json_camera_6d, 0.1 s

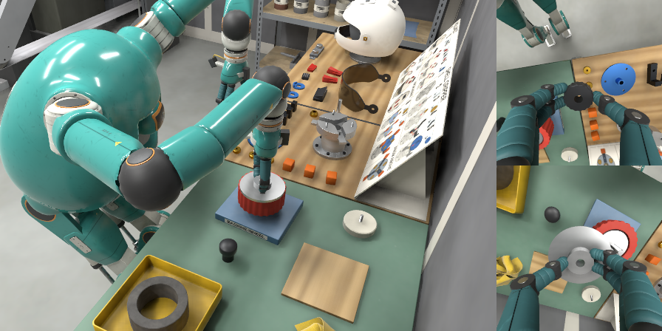R 32 32 942, -5 78 63, -1 -63 78, 31, tips 0 -24 145, 12 23 146, -12 25 146. L -38 -161 1187, -4 77 64, 59 -50 64, 34, tips 0 26 145, 12 -25 146, -12 -25 146. Base. Camera 800, 4 -78 -63
{"right": {"position": [0.032, 0.032, 0.942], "rotation": [-0.999, -0.029, -0.036, -0.010, -0.631, 0.776], "gripper": 0.031, "thumb": [0.000, -0.024, 0.145], "index": [0.012, 0.023, 0.146], "middle": [-0.012, 0.025, 0.146]}, "left": {"position": [-0.038, -0.161, 1.187], "rotation": [-0.809, -0.402, 0.430, 0.587, -0.499, 0.637], "gripper": 0.034, "thumb": [0.000, 0.026, 0.145], "index": [0.012, -0.025, 0.146], "middle": [-0.012, -0.025, 0.146]}, "base": [0.000, 0.000, 0.000]}

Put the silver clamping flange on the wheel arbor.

{"right": {"position": [0.035, -0.001, 0.983], "rotation": [-0.999, -0.028, -0.036, -0.010, -0.634, 0.773], "gripper": 0.016, "thumb": [0.000, -0.001, 0.136], "index": [0.012, 0.005, 0.140], "middle": [-0.012, 0.007, 0.140]}, "left": {"position": [-0.039, -0.161, 1.187], "rotation": [-0.809, -0.402, 0.430, 0.587, -0.499, 0.638], "gripper": 0.020, "thumb": [0.000, 0.003, 0.136], "index": [0.012, -0.007, 0.140], "middle": [-0.012, -0.007, 0.140]}, "base": [0.000, 0.000, 0.000]}
